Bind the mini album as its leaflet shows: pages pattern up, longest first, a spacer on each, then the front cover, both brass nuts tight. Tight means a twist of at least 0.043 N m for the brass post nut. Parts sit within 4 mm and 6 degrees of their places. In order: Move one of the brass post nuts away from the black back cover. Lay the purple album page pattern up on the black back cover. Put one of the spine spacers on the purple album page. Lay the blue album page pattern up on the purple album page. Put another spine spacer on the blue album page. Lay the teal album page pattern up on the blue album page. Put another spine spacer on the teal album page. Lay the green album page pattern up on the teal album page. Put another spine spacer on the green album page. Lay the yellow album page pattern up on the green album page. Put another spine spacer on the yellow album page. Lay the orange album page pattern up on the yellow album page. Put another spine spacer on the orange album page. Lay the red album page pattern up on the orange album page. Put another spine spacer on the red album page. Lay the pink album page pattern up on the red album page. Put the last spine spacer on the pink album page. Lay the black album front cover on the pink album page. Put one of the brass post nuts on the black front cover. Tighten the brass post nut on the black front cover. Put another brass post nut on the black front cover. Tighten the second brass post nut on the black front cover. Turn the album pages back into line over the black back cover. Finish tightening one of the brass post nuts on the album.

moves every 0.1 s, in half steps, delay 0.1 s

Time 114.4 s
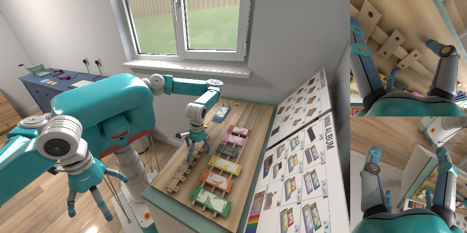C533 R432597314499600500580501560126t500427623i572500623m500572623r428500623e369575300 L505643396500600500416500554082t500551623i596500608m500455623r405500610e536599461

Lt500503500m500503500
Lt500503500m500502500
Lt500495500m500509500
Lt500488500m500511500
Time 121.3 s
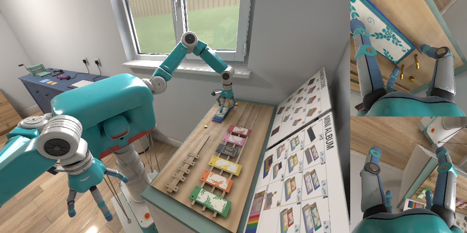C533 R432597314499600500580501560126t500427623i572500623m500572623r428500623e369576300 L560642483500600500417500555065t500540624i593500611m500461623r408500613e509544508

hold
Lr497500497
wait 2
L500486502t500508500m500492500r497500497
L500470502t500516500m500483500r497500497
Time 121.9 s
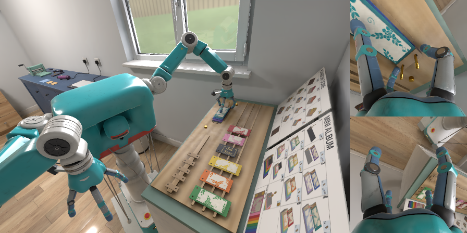C533 R432597314499600500580501560126t500427623i572500623m500572623r428500623e369576300 L560642483500600500417500555065t500540624i593500611m500461623r406500611e509544508

L498450500t500520500m500479500
L497438495
L491446478500504500500
L484466457500506502500
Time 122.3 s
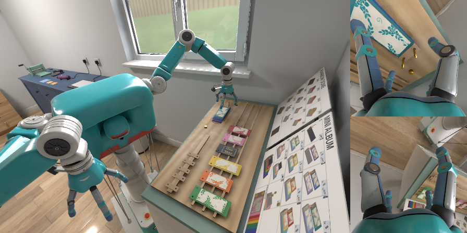C533 R432597314499600500580501560126t500427623i572500623m500572623r428500623e369576300 L560633483501600500417501555104t500559624i593500611m500442624r406500611e505540508

L474484431500510502500
L467494414500514500500
L460500403500516500500
L461502399500514500500
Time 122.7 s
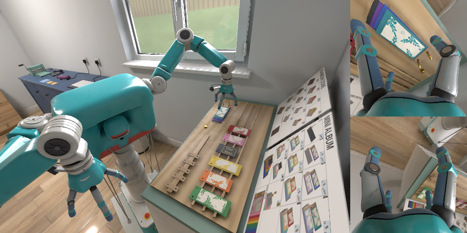C533 R432597314499600500580501560126t500427623i572500623m500572623r428500623e369576300 L555629469500600500421500562109t500561624i593500611m500439623r406500611e505539507

L461502397500514500500
L459504397500516502500
L459504399500516502500
L461506399498516500500
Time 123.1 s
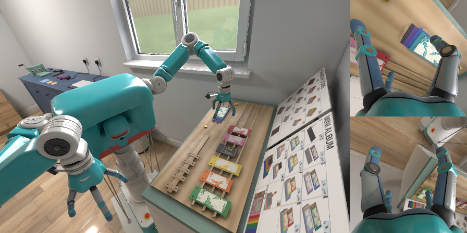C533 R432597314499600500580501560126t500427623i572500623m500572623r428500623e369576300 L547630447500600501429499570109t500561624i593500611m500439623r406500611e513547505

L461506397498516500500
L459506397500514500500
L459506399500514500500
L459506399500516500500
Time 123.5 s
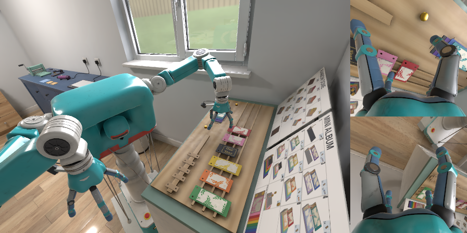C533 R432597314499600500580501560126t500427623i572500623m500572623r428500623e369576300 L538631425500600500437500578109t500561624i593500611m500439623r406500611e528570497

L459504399500516500500e536570394
L459504399500516500500
L459506399498516500500
L459508399500516500500
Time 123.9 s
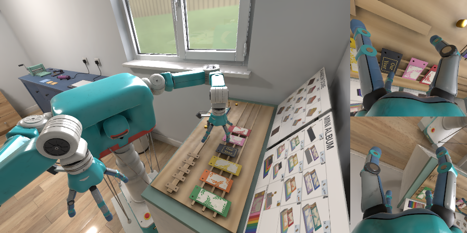C533 R432597314499600500580501560126t500427623i572500623m500572623r428500623e369575300 L530632403500600501447500585109t500561624i593500611m500439623r406500611e536586475

L461504399500516500500
L459504401498514500500
L459504401498514500500
L461504401500516500500
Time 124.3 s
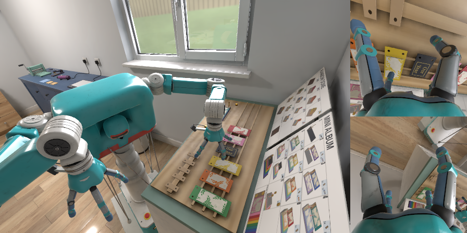C533 R432597314499600500580501560126t500427623i572500623m500572623r428500623e369575300 L521634381500600500456500590109t500561624i593500611m500439623r406500611e536594451

L461504399500516500500
L459504399498516500500
L459504401498516500500
L460504403498514500500
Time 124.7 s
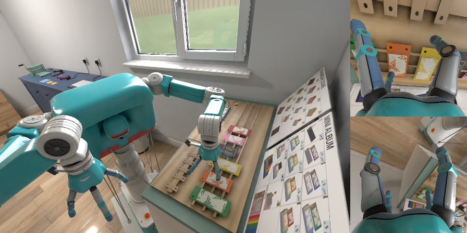C533 R432597314499600500580501560126t500427623i572500623m500572623r428500623e369575300 L512636359500600501467499595109t500561624i593500611m500439623r406500611e529596428

L465504410498514500500
L469502424498512500500
L478500448498508500500
L487498468
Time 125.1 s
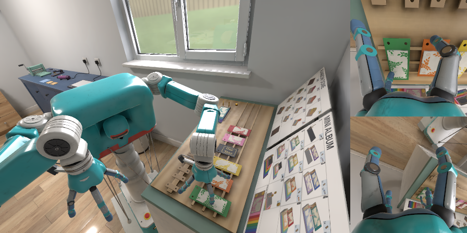C533 R432597314499600500580501560126t500427623i572500623m500572623r428500623e369575300 L505637339499600501477499597109t500561624i593500611m500439623r406500611e518594410

L494498487498502498500
hold
hold
hold
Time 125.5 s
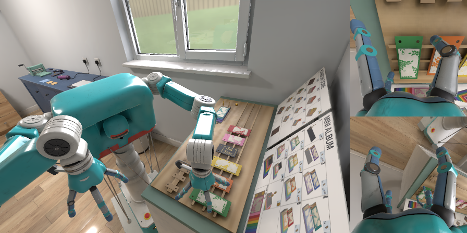C533 R432597314499600500580501560126t500427623i572500623m500572623r428500623e369575300 L503637335500600500479500598109t500561624i593500611m500439623r406500611e514593406

Li502500498r498500498
Lt500502500i499500501m500498500r501500501
Lt500506500i492500505m500494500r508500505
Lt500509500i485500509m500491500r515500510
Lt500509500i483500510m500491500r518500510
hold
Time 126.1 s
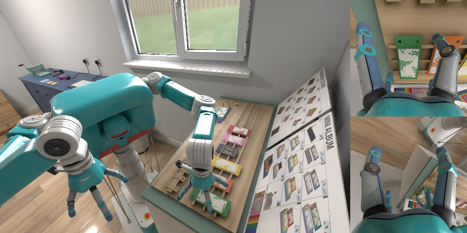C533 R432597314499600500580501560126t500427623i572500623m500572623r428500623e369575300 L503637335500600500479500598121t500567624i585500617m500433623r414500616e514593406

Li493500503
hold
hold
L500504500t500496500i496500500m500504500r505500500
L500512500500500502500t500488500i488500500m500512500r512500500
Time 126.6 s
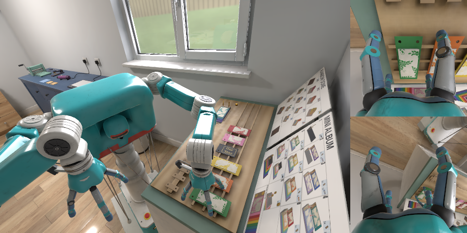C533 R432597314499600500580501560126t500427623i572500623m500572623r428500623e369575300 L503637335500600500479500598126t500573624i573500623m500427623r427500623e514593406

L500518500i488500500r511500500
L500518502498502502500t500491499i489500499m500510499r511500499
L498516502t500494499i496500499m500503499r504500499
L500512502i497500500m500504500r504500500
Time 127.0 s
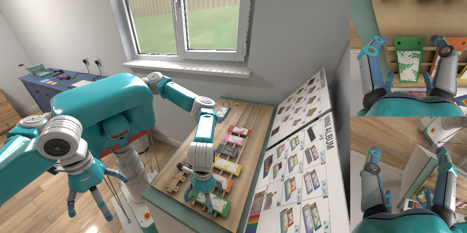C533 R432597314499600500580501560126t500427623i572500623m500572623r428500623e369575300 L503641335499600499480500598107t500561624i559500623m500440624r440500623e514596407

L500506500t500502501i494500501m500505501r505500501
Lt500502500i499500500m500502500r502500500
L498496502t500501500i497500500m500502500r503500500
L498496502t500494500i493500500m500507500r507500500
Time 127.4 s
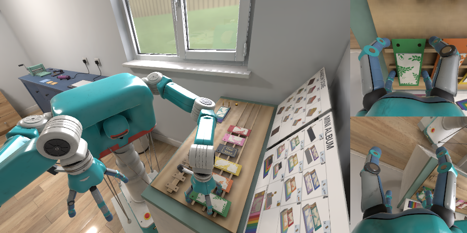C533 R432597314499600500580501560126t500427623i572500623m500572623r428500623e369575300 L503643335499600499480501598102t500559624i555500624m500444624r445500623e514597407

Lt500498500i499500500m500501500r501500500
Lt500498500i503500500m500498500r497500500
Lt500493500i496500500m500504500r504500500
Lt500490500i496500500m500504500r504500500
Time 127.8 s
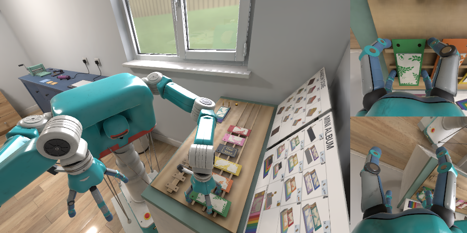C533 R432597314499600500580501560126t500427623i572500623m500572623r428500623e369575300 L503643335499600499480501598096t500556624i553500623m500446624r446500623e514597407

Lt500495500
Lt500498500i496500500m500504500r504500500
Lt500504500i500500499r504500500
Li501500500m500499500r500500499
Lt500498500i495500500m500504500r505500500
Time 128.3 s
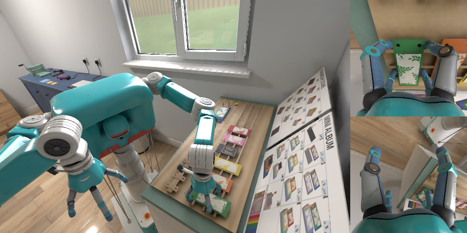C533 R432597314499600500580501560126t500427623i572500623m500572623r428500623e369575300 L503643335499600499480501598086t500550624i549500623m500451624r451500623e514597407

Lt500495500i492500500m500507500r507500500
Lt500494500i491500500m500508500r508500500
Lr508500500
Lm500507499
hold
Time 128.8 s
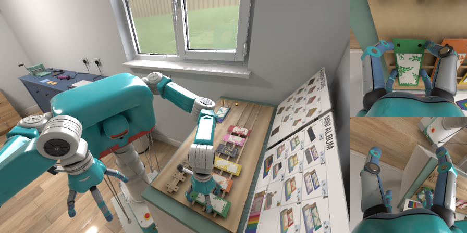C533 R432597314499600500580501560126t500427623i572500623m500572623r428500623e369575300 L503643335499600499480501598084t500549624i547500623m500452624r452500623e514597407

hold
L500486502i494500500
L501476506
L505472521500506498500
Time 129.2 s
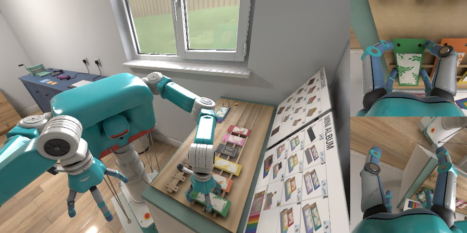C533 R432597314499600500580501560126t500427623i572500623m500572623r428500623e369575300 L503642335499600499480501598084t500549624i547500623m500452623r452500623e514596407

L514476543500514498500e535490534
L524482568500522500500
L531486588500528500500
L535486601502532500500
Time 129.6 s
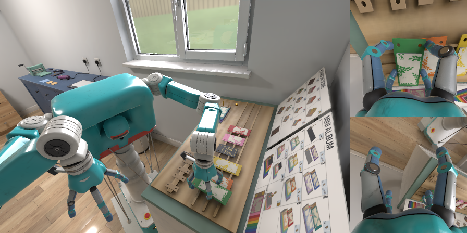C533 R432597314499600501580501560126t500427623i572500623m500572623r428500623e369576300 L507638346500600499492501600084t500549624i547500623m500452623r452500623e521595414

L535486604502532500500
L537486603500532500500
L536488605500534502500
L536488605502534502500
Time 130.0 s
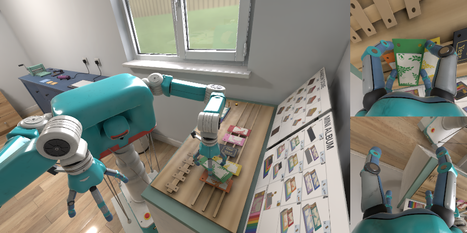C533 R432597314499600501580501560126t500427623i572500623m500572623r428500623e369575300 L515636368500600499516501599084t500549624i547500623m500452623r452500623e532595435

L536486605502532500500
L537486603500532500500
L535488602500534500500
L536488605502534500500
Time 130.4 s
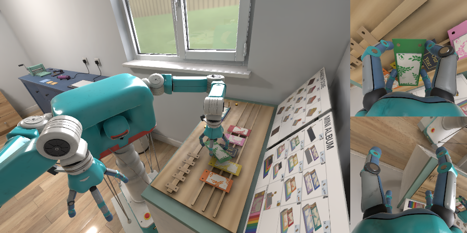C533 R432597314499600501580501560126t500427623i572500623m500572623r428500623e369575300 L523634390500600499540501591084t500549624i547500623m500452623r452500623e537591458

L536486605502532502500
L536486605500532502500m499506500
L536486605500532500500
L536486605500534500500
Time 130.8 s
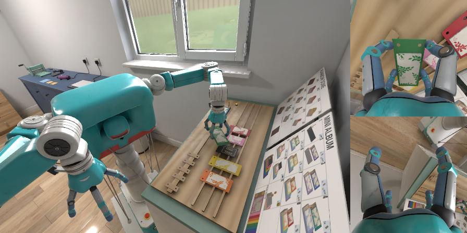C533 R432597314499600501580501560126t500427623i572500623m500572623r428500623e369575300 L532632413500600499562501579084t500549624i547500623m500452623r452500623e534581483

L537486603500534500500m499506500
L536488605500534500500m499506500
L536490605500534500500m499507500
L536492605500532500500m499507500e430404532
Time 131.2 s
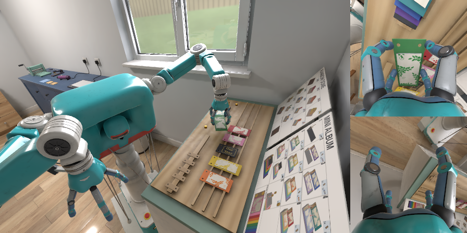C533 R432597314499600500580501560126t500427623i572500623m500572623r428500623e369575300 L539630435499600500579501561084t500549624i547500623m500452623r453500623e522560501

L536494605500534500500m499507500
L536498605500534500500m499506500
L536500605500534500500m499506500
L534498596500530498500m498506500
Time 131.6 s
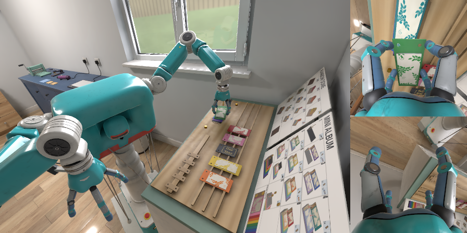C533 R432597314499600500580501560126t500427623i572500623m500572623r428500623e369575300 L547630457499600500592501540084t500549624i547500623m500452623r453500623e509543507

L526498581500526498500m498507500
L518498555502520500500m498507499
L511498536502512500500m498507499
L505498517m498506500
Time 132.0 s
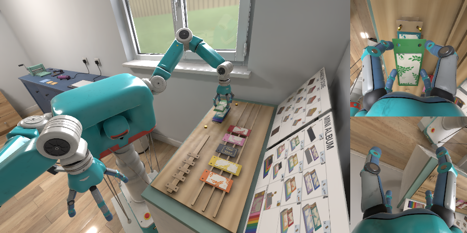C533 R432597314499600500580501560126t500427623i572500623m500572623r428500623e369575300 L553630472500600500597500524084t500549624i547500623m500452623r452500623e503539509

L501498506500502500500i495500499m498506500
Lm498506500
Lm498507500
Lm498507500
Lm498507500
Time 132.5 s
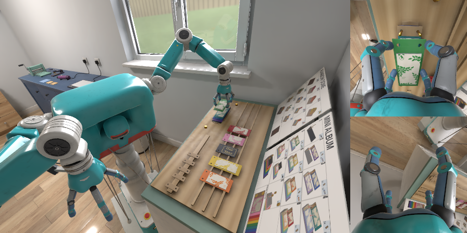C533 R432597314499600500580501560126t500427623i572500623m500572623r428500623e369575300 L553630473500600500597500523084t500549624i547500623m500452623r453500623e503539509

Lm498506500
Lm498506500
Lm498507500
Lm498507500r507500499
Lm498507500
L505498507m498506500
L508500513m498506500
L510504514m498507500
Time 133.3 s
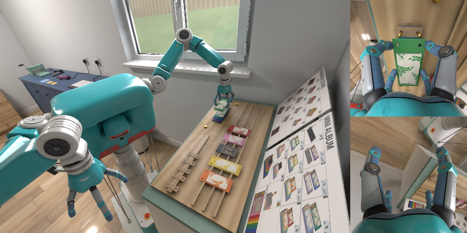C533 R432597314499600500580501560126t500427623i572500623m500572623r428500623e369575300 L554630474499600500597500523084t500549624i547500623m500452623r453500623e503539509

L508508511m498507500
L505512509m498507500
L501514504m498506500
L500514502500502498500i495500500m498506500
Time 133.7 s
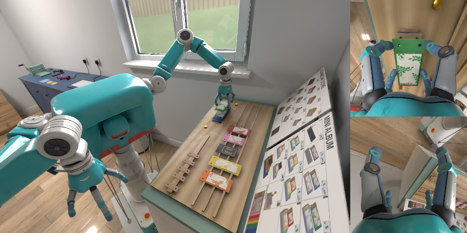C533 R432597314499600500580501560126t500427623i572500623m500572623r428500623e369575300 L556633476499600500597501523084t500549624i547500623m500452623r453500623e504540509

L500518500m498507500
L500526500m498507500
L500532502m498507500
L498528502m498506500
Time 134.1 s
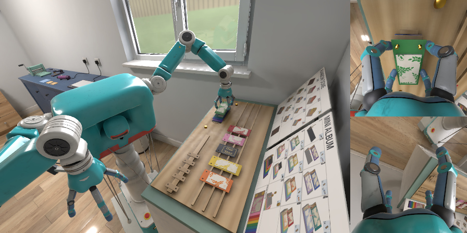C533 R432597314499600500580501560126t500427623i572500623m500572623r428500623e369575300 L556638476500600500598500522083t500548624i546500623m500452623r453500623e506542509

L498518502m498506500
L498510502m498507500
L500502502m498507500
Lm498507499r508500499
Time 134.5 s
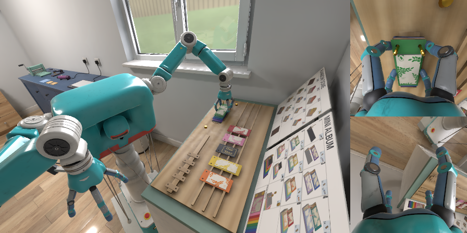C533 R432597314499600500580501560126t500427623i572500623m500572623r428500623e369575300 L556641476500600500598500522082t500548624i546500623m500453624r453500623e508544508

Lm498506500r507500500
Lt500498500i497500500m499504500r505500500
Lt500499500i499500500m500501500r502500500
Lt500501500i501500500m500499500r499500500
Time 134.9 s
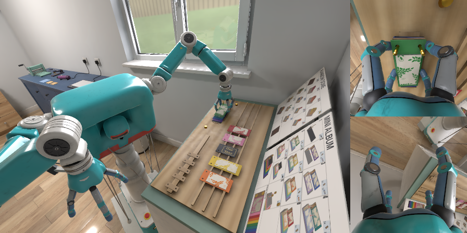C533 R432597314499600500580501560126t500427623i572500623m500572623r428500623e369575300 L556641476500600500598500522082t500548624i546500623m500453623r453500623e508544508

Lt500502500i502500500m500498500r498500500
Lt500504500i503500500m500497500r497500500
Lt500505500i504500500m500496500r496500500
L500498500t500505500i507500500m500495500r494500500
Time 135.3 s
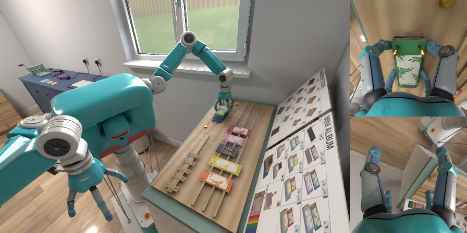C533 R432597314499600500580501560126t500427623i572500623m500572623r428500623e369575300 L556642476500600500598500522088t500552624i549500623m500451623r450500623e508544508

Lt500502500r496500500
Li503500500
hold
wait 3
L500486502t500507499i508500500m500492499r492500500
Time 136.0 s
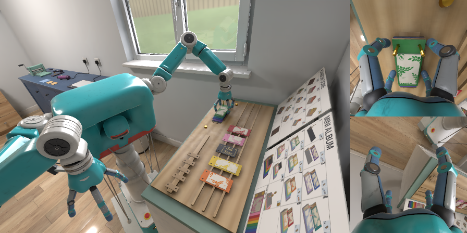C533 R432597314499600500580501560126t500427623i572500623m500572623r428500623e369575300 L556642476500600500598500522095t500554624i554500623m500446623r446500623e508544508

L500472502
L498454500i506500500m500493500
L496442497498498500500m500497500
L495450493498494500500
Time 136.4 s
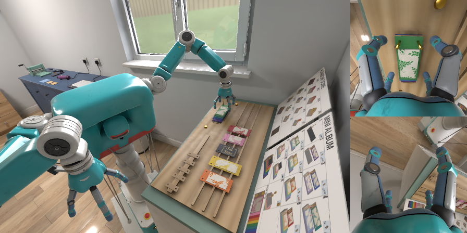C533 R432597314499600500580501560126t500427623i572500623m500572623r428500623e369575300 L556635476500600500598500522109t500561623i561500623m500439623r439500623e506542509

L489466482500488500500
L477484464500474500500
L467492448500460500500
L459496435500450500500
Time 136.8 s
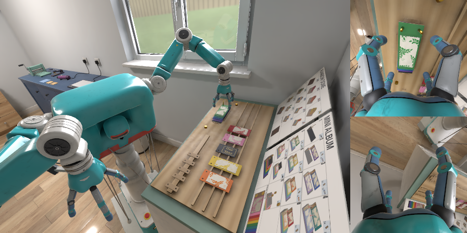C533 R432597314499600500580501560126t500427623i572500623m500572623r428500623e369575300 L552629470501600500593500536110t500561623i561500623m500438623r438500623e503539509

L454500428500446500500
L453502424500444500500
L451502424500442500500
L453502424500442500500
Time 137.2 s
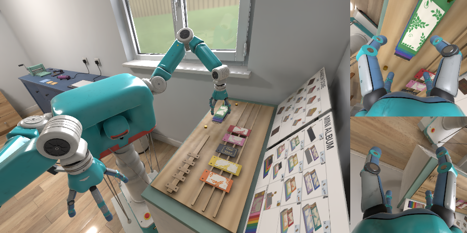C533 R432597314499600500580501560126t500427623i572500623m500572623r428500623e369575300 L542629455501600500572499569110t500561623i561500623m500438623r438500623e505539506

L453504424498442500500
L453508424498442500500
L451508424500442502500
L451508424500442502500
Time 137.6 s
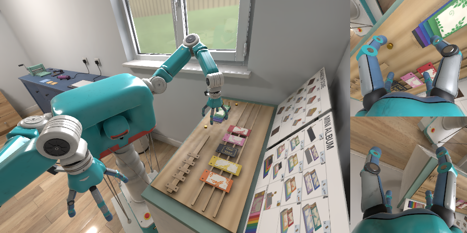C533 R432597314499600500580501560126t500427623i572500623m500572623r428500623e369575300 L532631438501600500537499593110t500561623i561500623m500438623r438500623e514547504

L453508424500440500500
L453508426500440498500
L451508424500442498500
L451508424500442500500
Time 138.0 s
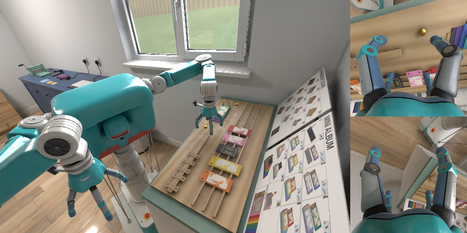C533 R432597314499600500580501560126t500427623i572500623m500572623r428500623e369575300 L522633422501600500495500600110t500561623i561500623m500438623r438500623e529574496

L451508424500442500500
L451508426500442500500
L451506426500442500500
L451506426500442498500e509522402
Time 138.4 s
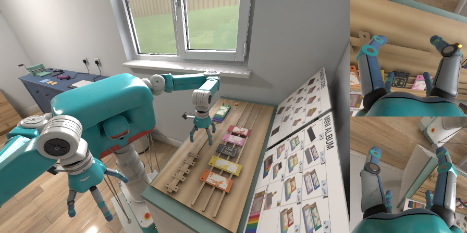C533 R432597314499600500580501560126t500427623i572500623m500572623r428500623e369575300 L512635406500600501454500589110t500561623i561500623m500438623r438500623e536591476

L453508426500444498500e503508403
L458506433498450500500e499498417
Re496494499 L464504446498458500500e496498435
L475502464498470500500e493500452
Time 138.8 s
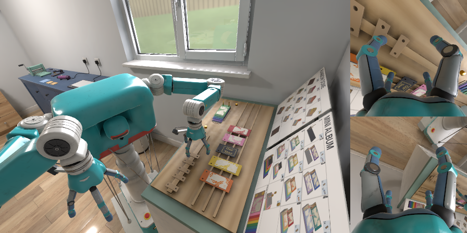C533 R432597314499600500580501560126t500427623i572500623m500572623r428500623e369576300 L503637390500600501424500565110t500561623i561500623m500438623r438500623e536594455

L483500477500480500500
L491500491500490500500
hold
hold
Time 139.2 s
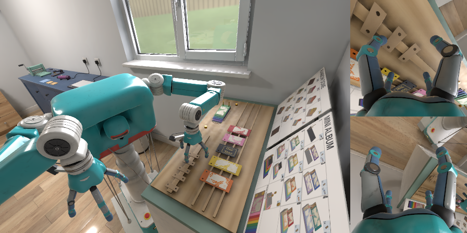C533 R433597314499600500580501560126t500427623i572500623m500572623r428500623e369575300 L499637386500600501416500554110t500561623i561500623m500438623r438500623e535595447

L500496502
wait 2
Lt500501500i502500500r498500500
Lt500504501i512500498m500497501r493500499
Lt500508501i520500495m500493501r479500494
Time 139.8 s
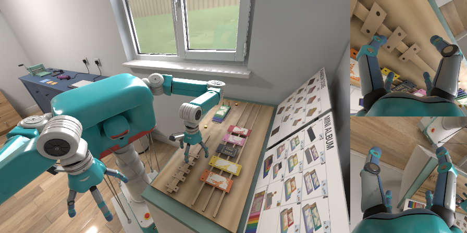C533 R432597314499600500580501560126t500427623i572500623m500572623r428500623e369575300 L499637386500600500416500555111t500562623i563500623m500438623r437500623e535595448

Lt500509500i527500489m500491500r471500488
Lt500507500i524500487m500493500
Lr487500492
Lt500501500
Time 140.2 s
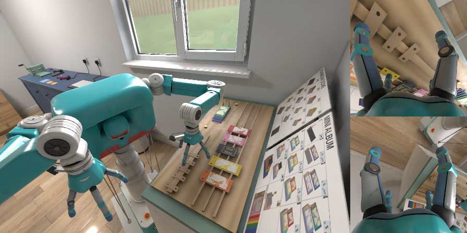C533 R432597314499600500580501560126t500427623i572500623m500572623r428500623e369575300 L499637386500600501416500555126t500572623i591500612m500428623r410500613e535595448

Lr497500498
hold
L498502502t500492500m500508500r497500498
L498508502t500488500m500512500
L498514502t500489499m500510499
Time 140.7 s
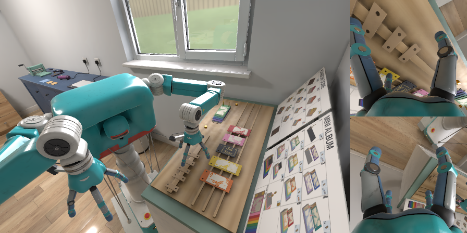C533 R432597314499600500580501560126t500427623i572500623m500572623r428500623e369575300 L499638386500600501416500555122t500568624i596500609m500432624r404500609e535595448

L498520502t500492499m500509499
L495520503t500494500m500510500
L498514502498500500500t500495500m500511500
L500508502t500495500m500511500
